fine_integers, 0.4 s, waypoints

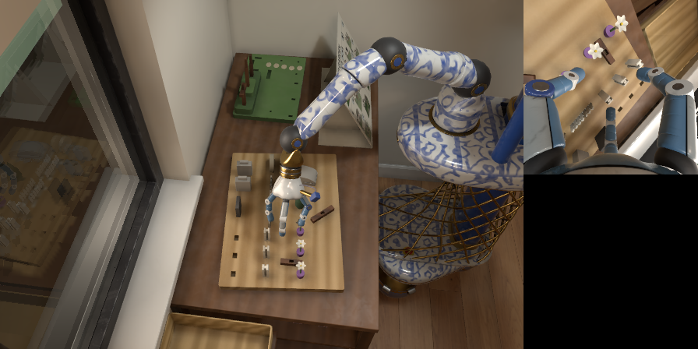R 563 444 135, 3 51 -86, 89 37 26, 84, tips 0 -50 147, 43 25 146, -44 25 147. Base. Camera 490 1153 1299, 11 -60 -79, -99 -14 -4
56289,44419,13455,-14820,-23813,-6839,8373,0,-4974,14671,4299,2457,14630,-4355,2524,14697,0,0,0

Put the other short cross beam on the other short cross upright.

53629,51856,11574,-13685,-23649,-7543,8404,0,-4955,14671,4283,2481,14633,-4386,2460,14696,-3,-4,0
